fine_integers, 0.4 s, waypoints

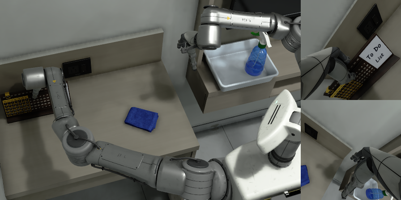R 620 59 305, 0 0 -100, 100 0 0, 104, tips 9 -10 133, 25 112 135, 7 113 135, -11 113 131. L 763 641 101, -2 21 -98, -99 15 6, 6, tips 16 -37 133, 26 -60 136, 5 -59 136, -11 -58 131. Camera -442 616 1613, 55 -22 -80, -31 -95 5
62005,5860,30450,-22217,-22209,47,10370,876,-994,13308,2491,11223,13493,654,11267,13535,-1140,11307,13135,76312,64095,10125,-19500,22905,2712,585,1644,-3723,13324,2595,-5993,13630,543,-5862,13560,-1108,-5766,13141

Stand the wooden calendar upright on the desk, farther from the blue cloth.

62022,5822,30475,-22218,-22209,21,10370,877,-993,13308,2491,11221,13493,655,11266,13535,-1140,11305,13136,76355,64093,10153,-19500,22900,2711,2811,1435,-2635,13364,2506,-7542,13412,621,-7285,13493,-1111,-6833,13046
